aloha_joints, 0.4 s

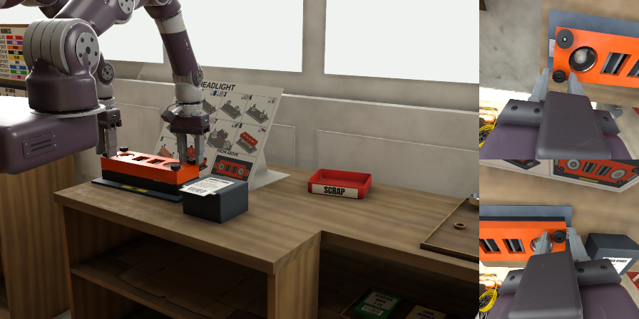R joints -1 57 9 84 0 30 0, 522 -181 92, 1 0 -100, 3 -100 0, 38. L joints -14 50 21 80 0 29 1, 499 81 93, 1 0 -100, -23 -97 0, 38. Torso joints 848. Base. Camera -673 -852 470, 88 39 -27, 40 -92 -1
[-0.242, 0.866, 0.359, 1.392, -0.006, 0.514, 0.011, 0.40, -0.018, 0.989, 0.152, 1.473, -0.002, 0.520, -0.007, 0.41, 0.848, 0.000, 0.000, 0.000]

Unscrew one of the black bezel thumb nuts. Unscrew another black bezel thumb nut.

[-0.243, 0.865, 0.359, 1.393, -0.007, 0.514, 0.011, 0.00, -0.016, 0.990, 0.152, 1.471, -0.001, 0.523, -0.009, 0.00, 0.848, 0.000, 0.000, 0.000]
